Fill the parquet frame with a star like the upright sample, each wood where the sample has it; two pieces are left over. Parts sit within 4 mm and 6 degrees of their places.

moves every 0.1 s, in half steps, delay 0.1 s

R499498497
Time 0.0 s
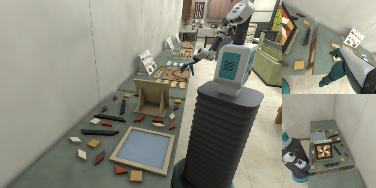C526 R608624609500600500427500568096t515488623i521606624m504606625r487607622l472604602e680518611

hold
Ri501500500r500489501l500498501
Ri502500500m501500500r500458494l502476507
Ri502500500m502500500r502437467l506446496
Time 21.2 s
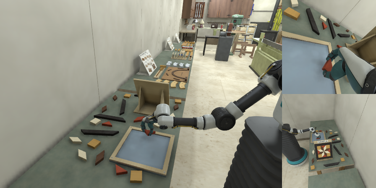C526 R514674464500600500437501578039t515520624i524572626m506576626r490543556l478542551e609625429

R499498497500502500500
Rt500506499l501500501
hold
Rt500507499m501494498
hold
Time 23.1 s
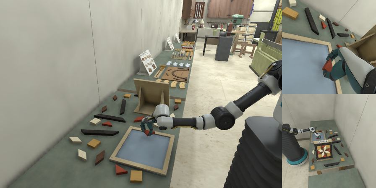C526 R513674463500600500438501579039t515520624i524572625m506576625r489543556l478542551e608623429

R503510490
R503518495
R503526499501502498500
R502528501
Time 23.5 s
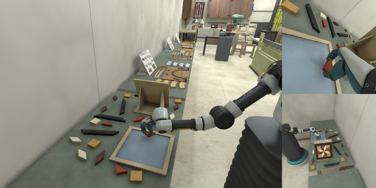C526 R514676462506600506438499579039t515520624i524572625m506576625r489543556l478542551e606621428

R500522500500500500500
R503516499
R502508497
R501502498
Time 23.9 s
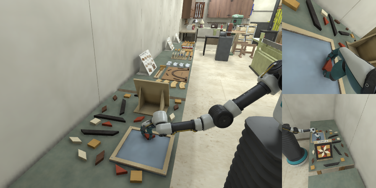C526 R514682463507600506439500579039t515520624i524572625m506576625r489543556l478542551e605620428

R501498498
hold
hold
hold
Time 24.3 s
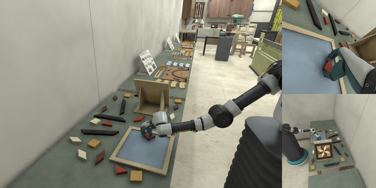C526 R514683463506600506439499579039t515520624i524572625m506576625r489543556l478542551e604620428

hold
R503500499
hold
hold
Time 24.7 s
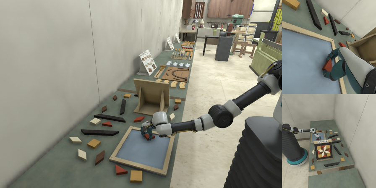C526 R514683463506600506439499579039t515520624i524572625m506576625r489543556l478542551e604620428

hold
Rt500506499i499498500m501496499
Rt501500500i500499500m500499500
Rt500498500i500502500m500502500
Rt500496500i500505500m500504500
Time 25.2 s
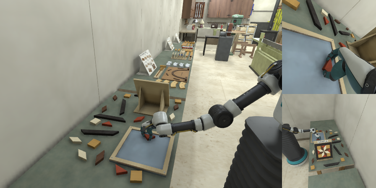C526 R514683463506600506439499579039t515520624i524572625m506576625r489543556l478542551e604620428

Rt500493500i500509500m500507500r500499502l500499501
Ri499510501m501507500r501497503l501497503
Rt500496500r500498506l501497504
R502494497i499502500m500499500r500499504l501499505
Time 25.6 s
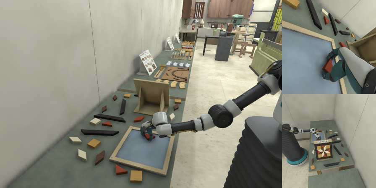C526 R514684463507600506439499579054t515513624i524580625m506583625r490541558l478541552e604620428

Ri500499500m500497500r500500503l500500504
Rr500500502l501499503
R501488498r500500502l501499502
R501476498r500500502l500500502
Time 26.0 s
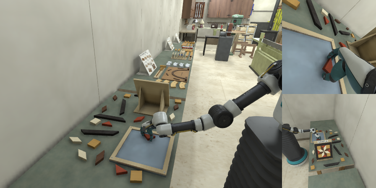C526 R514683463506600506439499579056t515512624i524582625m506582625r490540562l478539557e605620428

R508460502r500500502
R517444510r500500502
R535440528
R561444550r500500501
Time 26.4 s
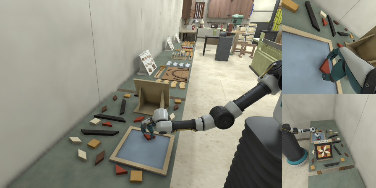C526 R515677464506600506439499579055t515511624i524582625m506582625r490540565l478539559e607622428

R581458567499498502500
R590468576
R588478580
R587486581500500500500
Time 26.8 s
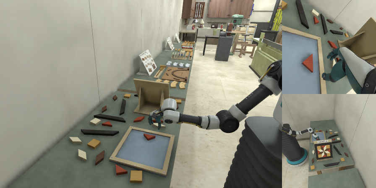C526 R527669474505600505438499578055t515511624i524582625m506582625r490540566l478539559e619632434

R586492583497500501500
R585496585497498501500
R583496588
R581496587499498502500
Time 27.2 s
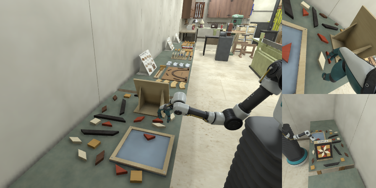C526 R546667493504600504437499578055t515511624i524582625m506582625r490540566l478539559e634638449

R577496590
R575498593
R570500597499498502500
R568500598
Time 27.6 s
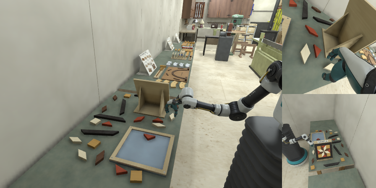C526 R561667511503600504437499577055t515511624i524582625m506582625r490540566l478539559e651635470

R564500600499498502500
R557500603496500502500
R553502608496498502500
R544504610
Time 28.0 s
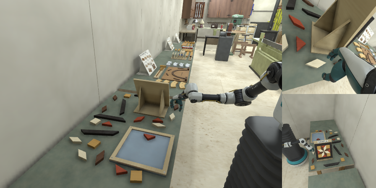C526 R573669532502600502436500577055t515511624i524582625m506582625r490540566l478539559e667621490

R538506613499498502500
R530508615
R521508603501498503500
R511508583501498503500
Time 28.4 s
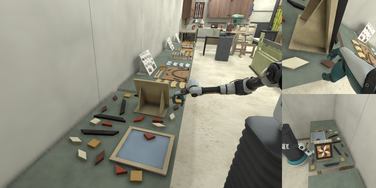C526 R580670551501600500435501576055t515511624i524582625m506582625r490540566l478539559e669610499

R505506554
R503502527500500500500
hold
hold
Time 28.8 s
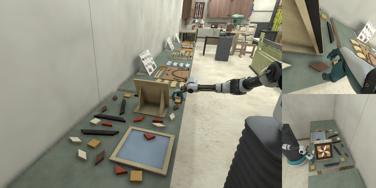C526 R582672567500600500434500575055t515511624i524582625m506582625r490540566l478539559e662610499

hold
hold
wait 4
R499494497
R498494496
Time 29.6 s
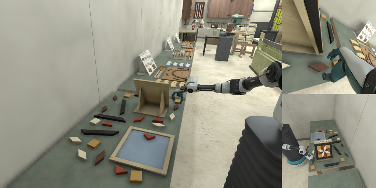C526 R582672568500600500434500575055t515511624i524582625m506582625r490540566l478539559e662610499

hold
hold
hold
R498528499t500503500i500498500m500499500
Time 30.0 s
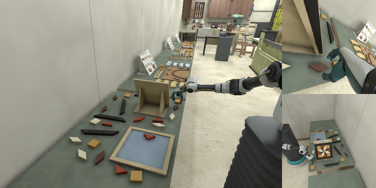C526 R582672567500600500434500575055t515511624i524582625m506582625r490540566l478539559e661610499

R498556499500498500500t500508500i500496500m500496500r500500498l501500499
R498568496t500503500i500498500m500498500r500501500l501500500
R498554499t500508499i500496499m500495499r500500499l500500499
R499534497t500497500i500501500m500501500r500500501l500500501
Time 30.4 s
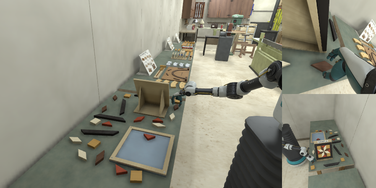C526 R581682568500600499433501575048t515516624i524579625m506579625r490540565l479539559e656615495

R500514496t500497500m500501500
R502500497
hold
hold
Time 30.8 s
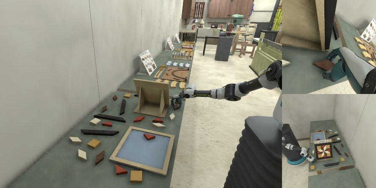C526 R581686568500600500433500574050t515515624i524580625m506579625r490540566l479539560e652617493

hold
Rt500505500i500494500m500495500
Ri500490500m500490500
Rt500505500i500495500m500495500
Rt500504500i500495500m500495500
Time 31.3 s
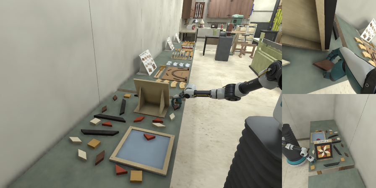C526 R581686568500600500433500575039t515518624i524573626m506573625r490540566l479539560e652617493

Rt500502500i500498500m500499500
Rt500507499i500496499m500496499r500500499l500500498
Rt501512497i499494498m500495498r500500497l501500497
Rt501514497i499493498m500494498
Rt501514497i499492498m500493498r500500497l501501497
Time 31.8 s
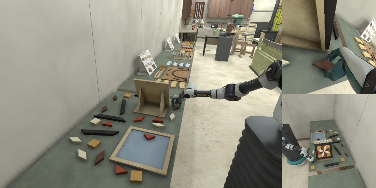C526 R581686568500600500433500575037t515520624i524571625m506572625r490540565l479539558e652617493

Ri499492499r500500497
Rl500500498
Rt501514498r500500497l500500498
R500492496
R500482496r500501497l500501498
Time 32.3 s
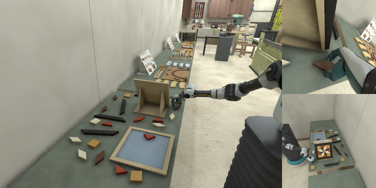C526 R581686568500600500433500575036t515520624i524571625m507571625r490540560l479540554e652617493

R502468497
R502448492
R500434481500498500500r500501498l500501498
R493432449500492500500
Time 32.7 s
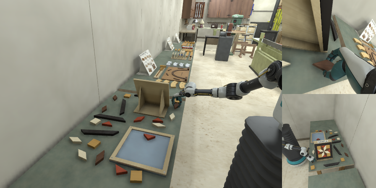C526 R581683567500600500433500575036t515520624i524571625m507571625r490541558l479541553e656615495

R487442416500486500500
R481462391500484500500r499502499
R473480384497484501500
R463492385497484501500
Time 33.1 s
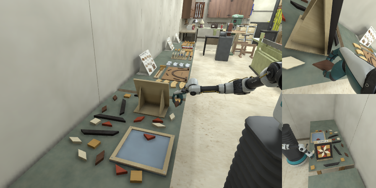C526 R579670554500600501428499569036t515520624i524571625m507571625r490542556l478541551e669609500

R453498386498482499500
R447500392500484500500
R443500392500484500500
R441500395500486500500
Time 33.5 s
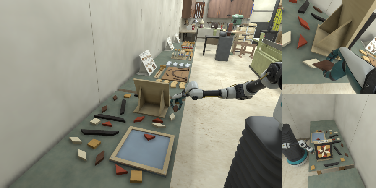C526 R571670532500600500421500561036t515520624i524571625m507571625r490543556l478542551e668618493

R437500398498486499500
R433500400498486499500
R430500403500486500500
R426502405500488500500
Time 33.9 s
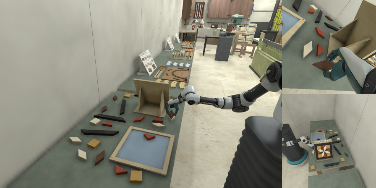C526 R559670512500600500415500553036t515520624i524571625m507571625r490543556l478542551e657631478

R425502407500488500500
R424502409500488500500
R423504410500488500500
R422504412499490502500
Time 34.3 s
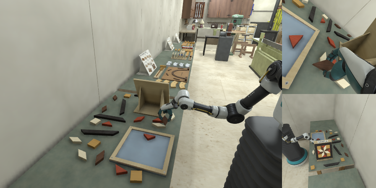C526 R544671493500600500411500546036t515520624i524571625m507571625r490543556l478542551e641637460

R419502413501490503500
R418502415502490501500
R417504416500490500500
R416504418500490500500
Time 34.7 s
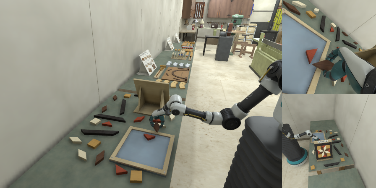C526 R530672478500600500408500540036t515520624i524571625m507571625r490543556l478542551e626635444

R418504422502490501500
R432502434501492503500
R448502451499494502500
R471498471
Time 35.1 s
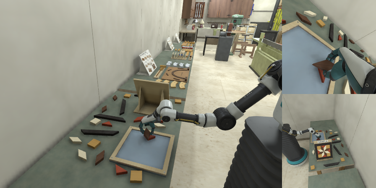C526 R512674461500600500406500533036t515520624i524571625m507571625r490543556l478542551e612627434

R488496486
hold
hold
hold
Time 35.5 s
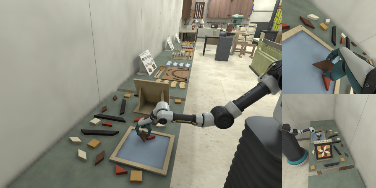C526 R508675457500600499405500532036t515520624i524571625m507571625r490543556l478542551e609624432

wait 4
R503496499
hold
R503496499
R503496499
hold
hold
R501508498
R501518498501502498500
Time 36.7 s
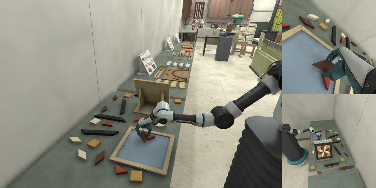C526 R508675458500600499405500532036t515520624i524571625m507571625r490543556l478542551e609625432

R501526498
R501526498
R505524499
R507518500502500501500
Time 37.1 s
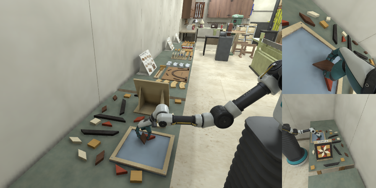C526 R508680458501600500405501533036t515520624i524571625m507571625r490543556l478542551e608624432

R507510500
R504504500
R503498499
hold
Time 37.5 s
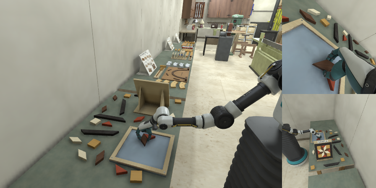C526 R509683458500600500405500533036t515520624i524571625m507571625r490543556l478542551e609624433

hold
Rt501507499i500496499m499497499
Rt500499500i500499500m500499500
Rt500498500i500502500m500502500
Rt500496500i500504500m500504500
Rt500494500i500509500m500508500r500499502l500499501
Rt500495500r501496503l501498505
